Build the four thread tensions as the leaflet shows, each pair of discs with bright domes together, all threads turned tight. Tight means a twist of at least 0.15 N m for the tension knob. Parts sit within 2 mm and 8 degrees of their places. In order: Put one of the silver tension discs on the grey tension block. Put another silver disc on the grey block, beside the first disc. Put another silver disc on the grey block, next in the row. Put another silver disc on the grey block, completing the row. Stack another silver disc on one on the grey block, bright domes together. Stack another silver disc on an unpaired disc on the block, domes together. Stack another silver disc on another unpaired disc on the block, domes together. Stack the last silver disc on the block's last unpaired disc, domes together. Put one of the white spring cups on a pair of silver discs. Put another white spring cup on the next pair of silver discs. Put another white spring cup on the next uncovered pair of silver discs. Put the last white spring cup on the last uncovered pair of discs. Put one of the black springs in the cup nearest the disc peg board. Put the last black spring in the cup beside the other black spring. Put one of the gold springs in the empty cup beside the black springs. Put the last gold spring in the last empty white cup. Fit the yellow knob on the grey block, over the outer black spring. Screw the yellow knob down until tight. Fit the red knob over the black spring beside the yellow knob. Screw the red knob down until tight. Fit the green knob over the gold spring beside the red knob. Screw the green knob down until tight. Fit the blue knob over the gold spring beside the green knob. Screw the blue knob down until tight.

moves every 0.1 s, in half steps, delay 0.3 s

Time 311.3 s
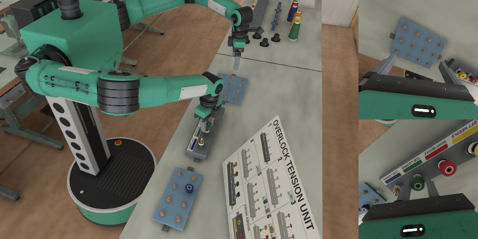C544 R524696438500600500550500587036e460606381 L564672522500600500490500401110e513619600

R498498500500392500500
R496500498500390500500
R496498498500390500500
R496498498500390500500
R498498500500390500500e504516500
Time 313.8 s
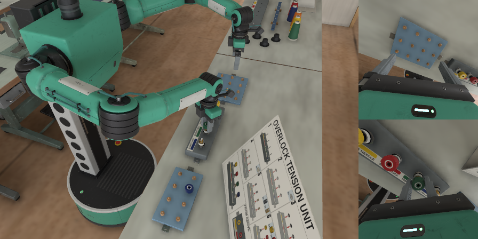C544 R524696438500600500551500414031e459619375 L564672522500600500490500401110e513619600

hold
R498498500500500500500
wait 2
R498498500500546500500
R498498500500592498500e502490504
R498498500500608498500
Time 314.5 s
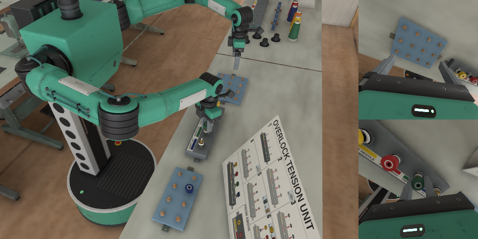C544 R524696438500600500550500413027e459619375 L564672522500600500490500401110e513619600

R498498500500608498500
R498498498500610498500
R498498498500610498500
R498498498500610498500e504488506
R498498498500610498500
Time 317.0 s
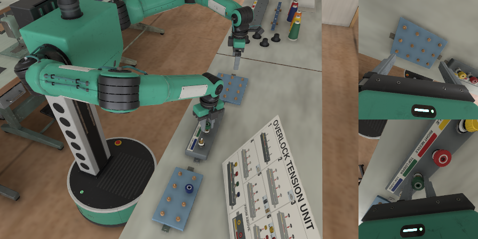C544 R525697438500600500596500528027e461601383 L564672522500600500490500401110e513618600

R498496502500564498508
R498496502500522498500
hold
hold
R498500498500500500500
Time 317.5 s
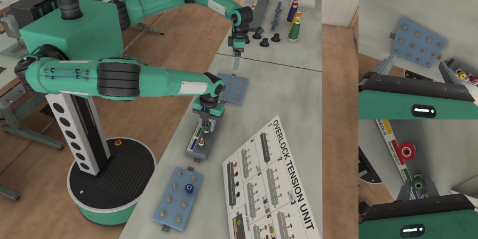C544 R525696438500600500587500451035e461597386 L564672523500600500490500401110e513618600

hold
R496498500
hold
R498498500500492500500
R498498498500458500500
R496498498500420500500
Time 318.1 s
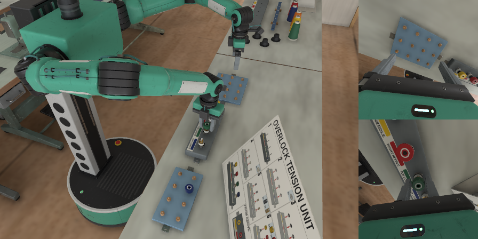C544 R524696438500600500587500451035e461597386 L564673522500600500490500401110e513618600

R496498498500400500500
R498500498500398500500
R498500500500398500500e503522492
R498498500500396500500
R496498500500396500500
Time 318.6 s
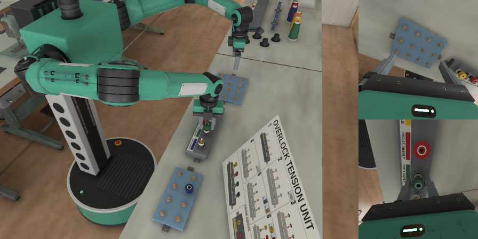C544 R524696438500600500600500509035e460602383 L564672522500600500490500401110e513618600

R496498498500398500500
R496498498500398500500
R498500500500398500500
R498500500500398500500
R498498500500396500500
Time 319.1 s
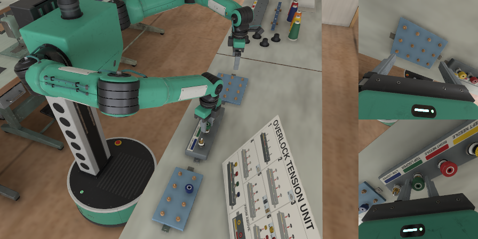C544 R524696438500600500550500587035e460607380 L564673522500600500490500401110e513618600

R496498498500396500500e500510498
R496498498500398500500
R498498500498398500500
R498498500500398500500
R496500500500398500500
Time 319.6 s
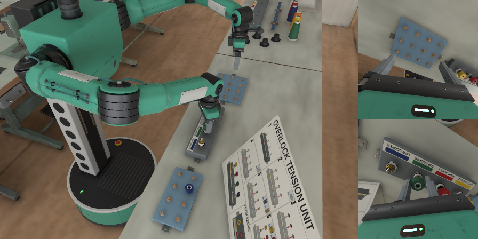C544 R524696438500600500457500590035e460610378 L564673522500600500490500401110e513619600

R496498498500396500500
R498498498500396500500
R498498500500398502500
R498500500500398502500e502506502
R498498500500396500500
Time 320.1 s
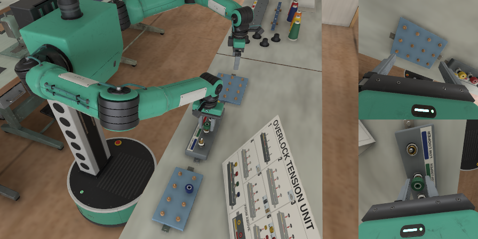C544 R524696438500600500401500516035e459615377 L564672522500600500490500401110e513619600

R498498498500398500500
R496498498500398500500
R496498498500398500500
R496498500500396500500
R498498500500396500500
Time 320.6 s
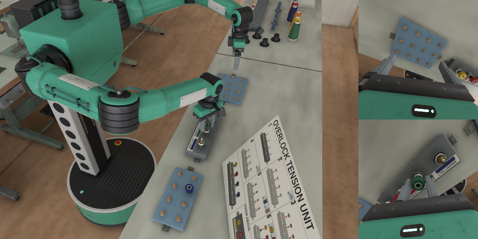C544 R525696438500600500430500428035e459617376 L564672522500600500490500401110e513619600

R498498500498404500500e504504504
R498500500498440500500
R496498500500478500500
hold
R498498498500502500495
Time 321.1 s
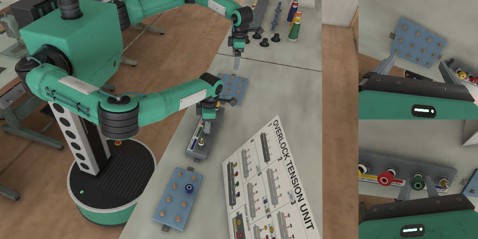C544 R525696438500600500514500401035e459618376 L564672522500600500490500401110e513618600

hold
R498498500500500500495
hold
R496498500500500500495
hold
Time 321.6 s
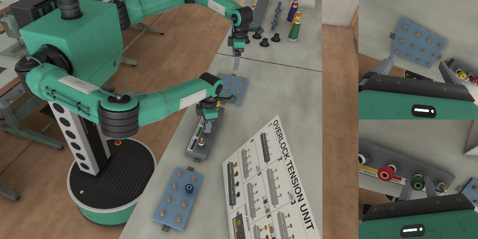C544 R525696438500600500518500402028e459618376 L564673522500600500490500401110e513618600

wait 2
R496498500500544500500
R496498500500590500500
R496498500500606498500
R496498498500608498500e502490504
R496498498500608498500
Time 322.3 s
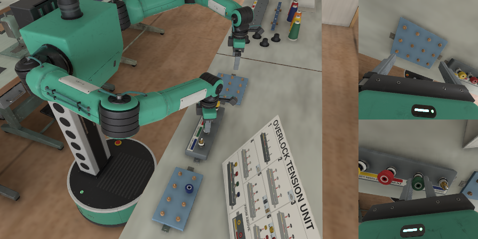C544 R525696438500600500486500401027e459618376 L564673522500600500490500401110e513618600

R496498498500608498500
R496498498500608498500
R496498498500608498500e504492506
R496498498500608498500
R496498498500608498500
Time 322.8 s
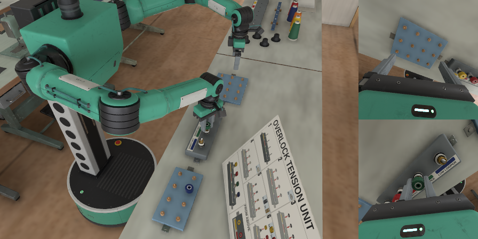C544 R525696439499600500409499459027e459616377 L564673523500600500490500401110e513618600

R496498498500608498500e504490506
R496498498500608498500
R496498498500608498500
R496498498500608498500e503488508
R496498498498606498500
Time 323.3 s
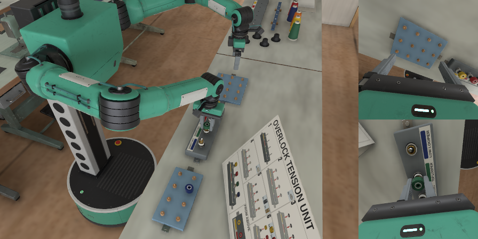C544 R525697439499600500417499555027e460613378 L564672522500600500490500401110e513618600

R496498500498608498500
R496498500500608498500
R496498500500608498500e503484510
R496498500500610500500
R496498500500604500500
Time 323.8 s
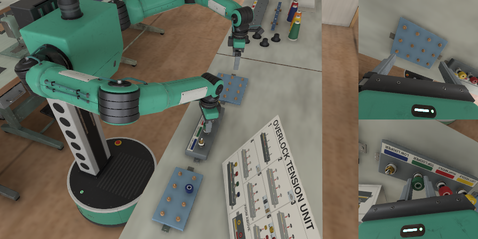C544 R525697438500600500501500600028e460609379 L564672522500600500490500401110e513618600

R498498500500566500500
R498498498
hold
hold
R498498500500502500512
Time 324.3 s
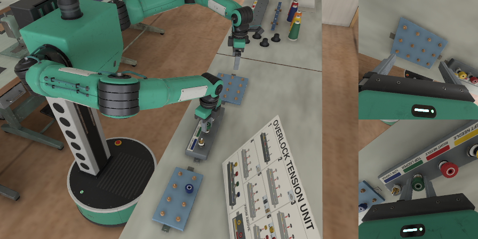C544 R524697438500600500564500577028e460606381 L564672522500600500490500401110e513619600

hold
hold
hold
R496490498500488498500
R496474498500468498500
R496462496500444500500
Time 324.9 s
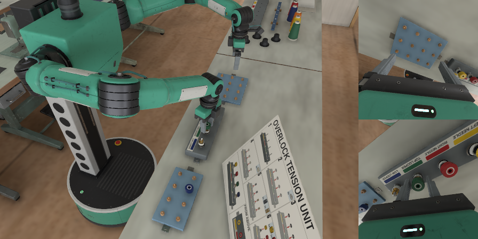C544 R525697439499600500565500576040e460606381 L564672522500600500490500401110e513619600

R495458492500420502500
R490462475500406500500
R483474453500402500500e473500464
R477486434500400500500
R473494424500400502500
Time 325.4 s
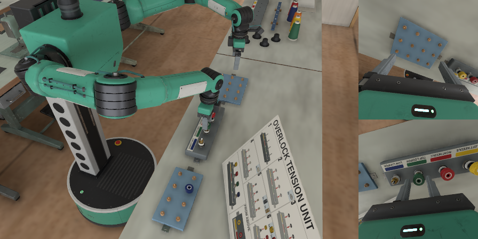C544 R524689437500600500521500598040e457604377 L564672522500600500490500401110e513619600

R474498422500400502500
R475500422500400500500
R474506422500400500500
R474510422498400500500e459516461
R473514424498400502500e460518465
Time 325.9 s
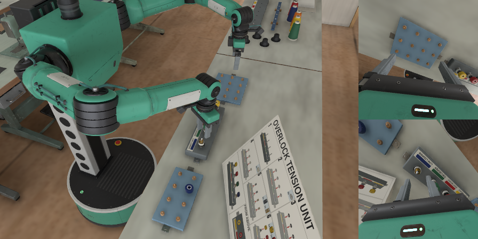C544 R519686419500600500434500575040e445608363 L564672522500600500490500401110e513619600

R475516424500400502500e460520467
R475518424500400502500
R475516424500400500500
R473516426500400500500
R475518428500400502500
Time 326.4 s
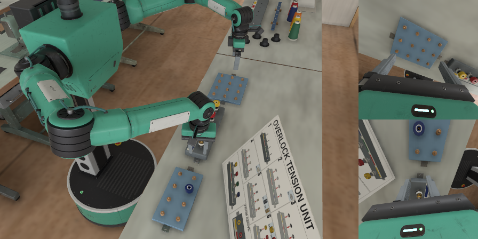C544 R513690398500600500400500491040e433612352 L564673522500600500490500401110e513619600

R479518434500398502500e473514484
R482518447500400500500
R487520463498412500500
R491522479498430500500
R495516492500456500500
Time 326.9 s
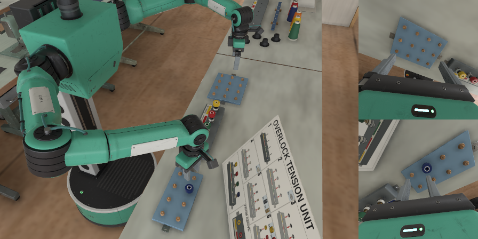C544 R507695379500600501449500414040e422617346 L564672522500600500490500401110e513619600

R496506498500482500500
hold
hold
R498498502500500500500
hold
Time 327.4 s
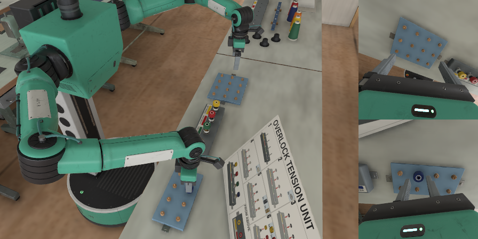C544 R506699375500600500491500400040e421620345 L564672522500600500490500401110e513619600

R498504500
R498516498
R498526498
R498528500
R498524502
R498522500
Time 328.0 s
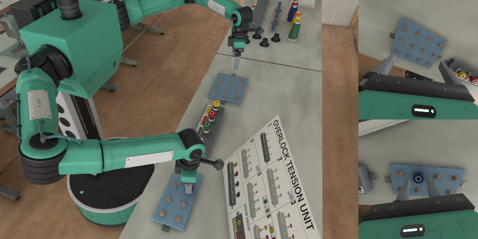C544 R506703375500600500491500400040e421621345 L564672522500600500490500401110e513619600

R498516500
hold
hold
R498498500500500500495
hold
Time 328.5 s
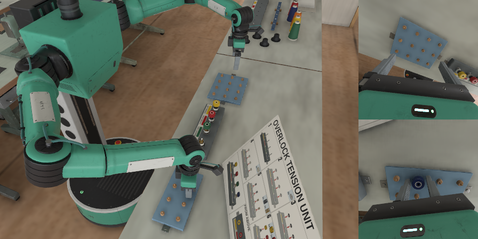C544 R506708375500600500491500400040e422624345 L564672522500600500490500401110e513619600

R498498502500500500495
R498498502
R498498500500500500495
R498498500
R498498500500500500495
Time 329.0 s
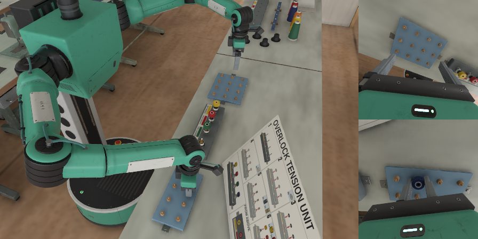C544 R506708375500600500491500400029e422624345 L564672522500600500490500401110e513619600

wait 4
R498498502
R498498504
hold
hold
R498472502500494500500e504486502
R500442506500490500500e500468502
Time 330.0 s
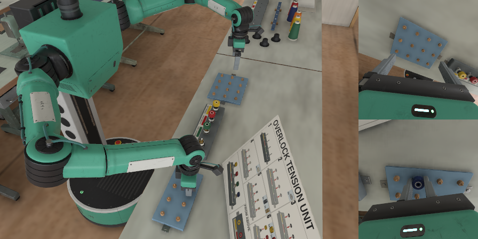C544 R506708375500600500491500400027e422624345 L564672522500600500490500401110e513619600

R505416520500484498500
R509410541500480500500
R517428567500476500500
R524458592500476502500
R529480604500476500500
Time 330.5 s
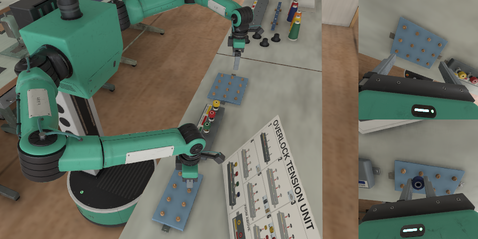C544 R507692380501600500502500400027e422616346 L564672522500600500490500401110e513619600

R530492606500478500500e569494543
R528498606500478500500e571492549
R525498604500476500500
R522502590500476498500
R517508569502478498500
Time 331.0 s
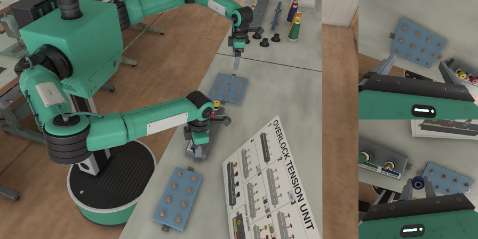C544 R514687406500600500524500403027e438613356 L564672522500600500490500401110e513618600

R509516541502482500500
R503520518500486500500
R498514504
hold
hold
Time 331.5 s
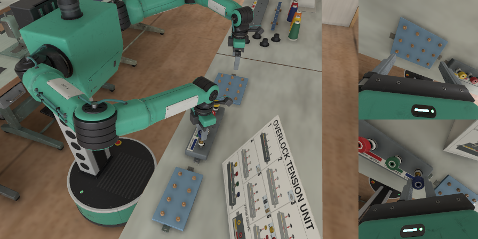C544 R518690422500600500541500409027e448615364 L564673522500600500490500401110e513619600

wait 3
R498498498
hold
R498498498
hold
hold
R496504498
R496508498
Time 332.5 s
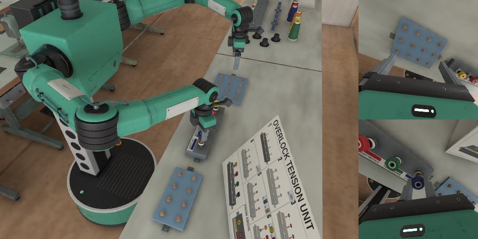C544 R519691422500600500542500409027e448615364 L564672522500600500490500401110e513619600

R496508498
R496506498
R496508500
R496508500
R498506500
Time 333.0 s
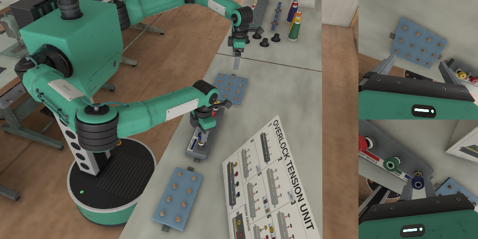C544 R518693422500600500542500409027e448616364 L564672522500600500490500401110e513619600

R498506500
hold
hold
hold
R496502500500544500500
R496502500500590500500e504494504
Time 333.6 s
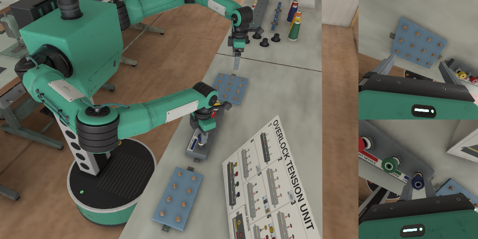C544 R518694422500600500542500409027e448617364 L564672522500600500490500401110e513619600

R496502500500608500500
R496502500500610498500
R496502500500612498500e506494506
R496502500500612498500
R496502500500610498500
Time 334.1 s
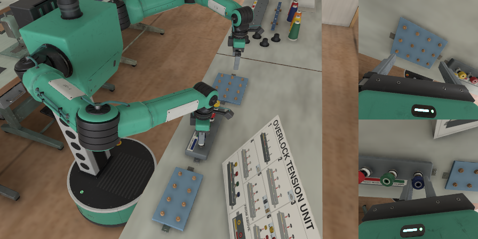C544 R518694422500600500471500404027e449616364 L564673522500600500490500401110e513618600

R496502500500610498500
R496502500500610498500e506494506
R496502500500612498500
R496502500500612498500e504488506
R496502500500610498500
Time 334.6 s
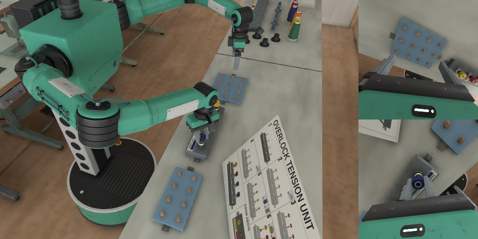C544 R518694422500600500403499475027e449613365 L564672522500600500490500401110e513618600

R496502500500610498500
R496502500500610498500
R496502500500610498500e504490506
R496502500500610498500
R496502500500612498500
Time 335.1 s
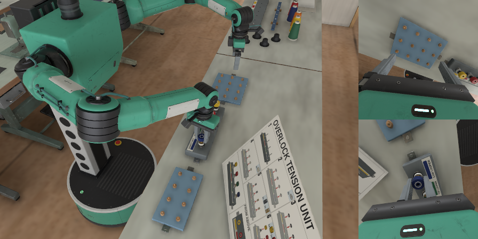C544 R518694422499600500428499570027e449611366 L564672522500600500490500401110e513619600

R496502500500612498500e505488508
R496502500500610498500
R496502500500610500500
R496502500500610500500
R496502500500612500500e507484513
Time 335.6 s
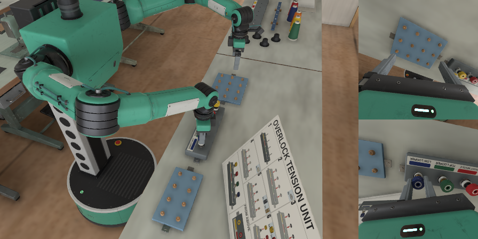C544 R518695422500600501522500598027e450606367 L564672522500600500490500401110e513618600

R496502500500612500500
R496502500500610498500
R496502502500610498500
R496502502500610500500e509482517
R498502502500610500500
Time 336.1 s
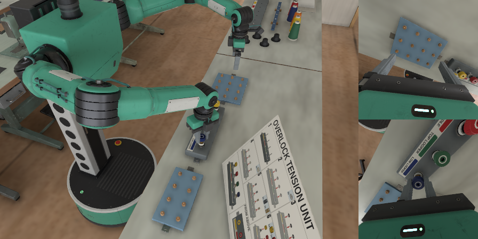C544 R518695422500600500595500532027e450602370 L564672522500600500490500401110e513618600

R498502502500604498510
R498502502500566498508
R498500500
R498498498500504500500
hold
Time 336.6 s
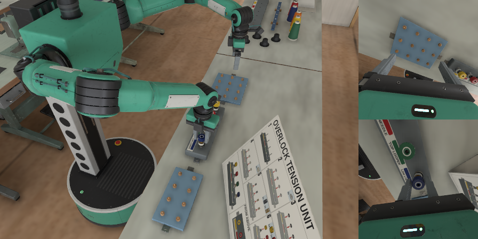C544 R518695422500600500584500446036e451597373 L564673522500600500490500401110e513618600

hold
hold
R496498500500454500500
R496498500500408500500
R496498498500392500500
R498498498500390500500
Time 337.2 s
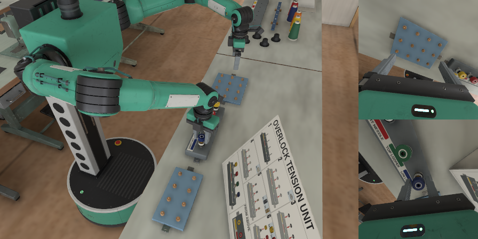C544 R518695422500600500586500448035e451598372 L564672522500600500490500401110e513618600

R498500500500390500500e502522494
R498498500498390500500
R498498500498390500500
R496500500500390502500
R496500498500390500500
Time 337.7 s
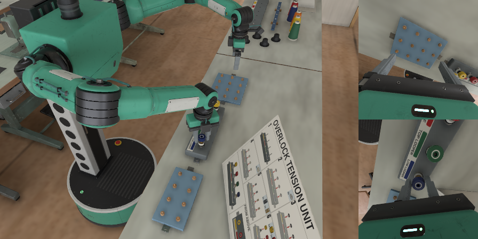C544 R518695422500600500589500545035e450603369 L564672522500600500490500401110e513618600

R498498498500390500500e500516496
R498498498500390500500
R498498500500390500500
R496498500500390500500
R496500500500390502500
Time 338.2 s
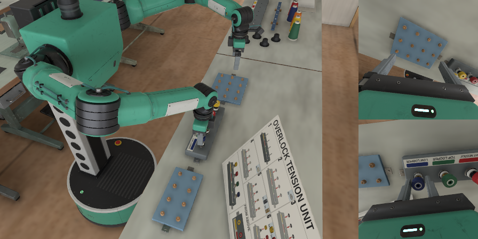C544 R518695422500600500507500600035e450608367 L564672522500600500490500401110e513619600

R498498500500390502500e504514500
R498498500500390500500
R498498500500390500500
R496500500500390500500e502510500
R498500498500390500500
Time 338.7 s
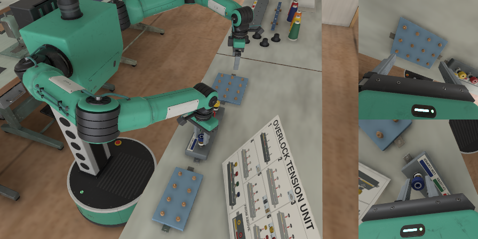C544 R518695422500600500418500557035e449612366 L564672522500600500490500401110e513618600

R498498498500390500500
R498498498500392502500
R496498500500392502500
R496500500500390500500e502508500
R498498500500390500500
